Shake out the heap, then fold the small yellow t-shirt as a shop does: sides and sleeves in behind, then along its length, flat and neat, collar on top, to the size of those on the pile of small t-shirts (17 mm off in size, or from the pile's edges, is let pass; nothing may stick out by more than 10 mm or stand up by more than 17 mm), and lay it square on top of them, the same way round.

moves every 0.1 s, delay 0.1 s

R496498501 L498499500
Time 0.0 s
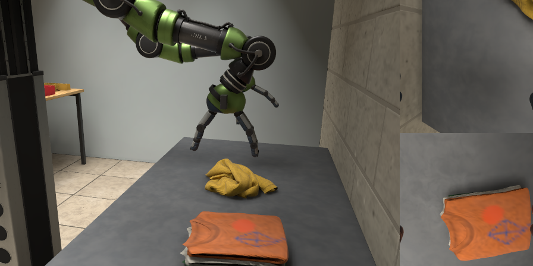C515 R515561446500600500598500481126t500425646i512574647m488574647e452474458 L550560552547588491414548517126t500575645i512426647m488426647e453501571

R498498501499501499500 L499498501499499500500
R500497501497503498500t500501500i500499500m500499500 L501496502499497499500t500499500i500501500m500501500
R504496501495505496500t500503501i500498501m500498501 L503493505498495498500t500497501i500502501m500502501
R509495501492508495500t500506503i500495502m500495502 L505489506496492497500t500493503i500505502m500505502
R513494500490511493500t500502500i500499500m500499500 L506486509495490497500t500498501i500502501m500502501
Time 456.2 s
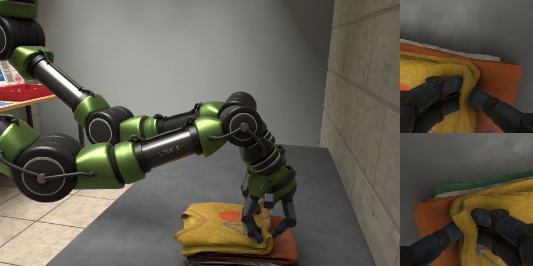C515 R534593402497600505401496517005t500490643i512512645m488512645e434553391 L537593432496600497600504497004t500510643i512489645m488490645e441553463

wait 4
R499497500 L499498501
R499495500 L499496501
R499492500 L499492501
R500490501499500499500 L500490501500500499500
R501489501 L500488501
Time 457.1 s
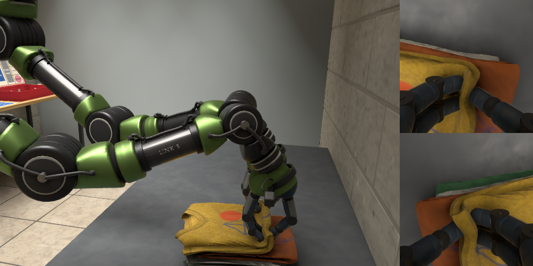C515 R534591402497600505401497517005t500490643i512512645m488512645e434552391 L537591432497600497600503497004t500510643i512489645m488490645e441553464

R501489501 L501489501
R502491501500500499500 L502491501500500499500
R503493501 L504493501
R506495501500500498500 L506496501500500498500
R508497501 L508497501
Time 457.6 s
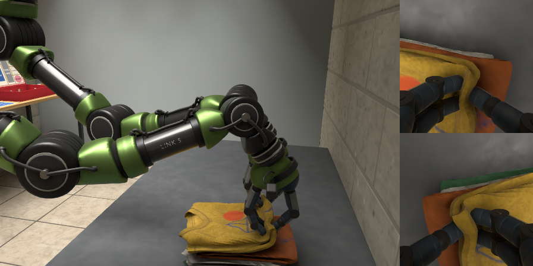C515 R536588403499600504401498517005t500490643i512512645m488512645e435551391 L538588432498600497600502497004t500510643i512489645m488490645e442552463

R510498500 L509499500500500498500
R510500500500500499500 L510499500
R509501500 L509501500
R508503500 L508503501
R507505500500500499500 L507505501
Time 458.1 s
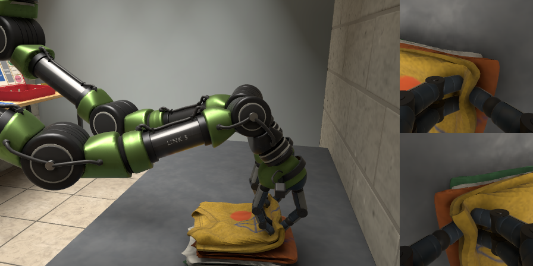C515 R540588403500600504401499517005t500490643i512512645m488512645e437547392 L542588432499600497600501497004t500510643i512489645m488490645e444549463

R506507500 L506507500
R504509500 L505509500
R503510500 L503510500
R502510500 L502509500
R501509500 L500509500
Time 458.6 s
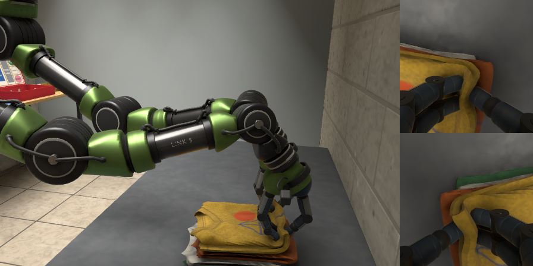C515 R542592403500600504401500517005t500490643i512512645m488512645e439545392 L545592432499600497600501497004t500510643i512489645m488490645e446546463

R499507500 L500507500
R499505500 L499505501
hold
L499501501
hold
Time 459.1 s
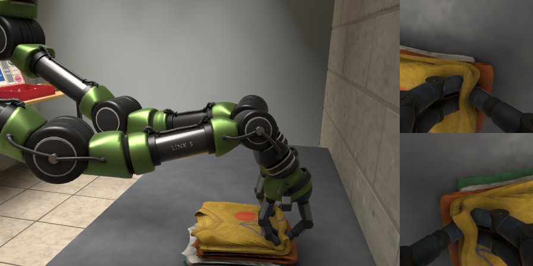C515 R543594403501600504401500517005t500490643i512512645m488512645e439545392 L545594432500600497600500497004t500510643i512489645m488490645e446546463

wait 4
R498499500
hold
hold
R498500500
hold
hold
L498500500
R498500500i500495499 L498501500
R498501500t500505499i500496499m500496499 Lt500496499i500503499m500503499
Rt500504499i500497499 Lt500502501i500498501m500497501
Rt500501500i500498500m500498500 L499501500t500506502i500495502m500494502
Rt500496501i500502501m500501501 Lt500507502i500494502m500493502
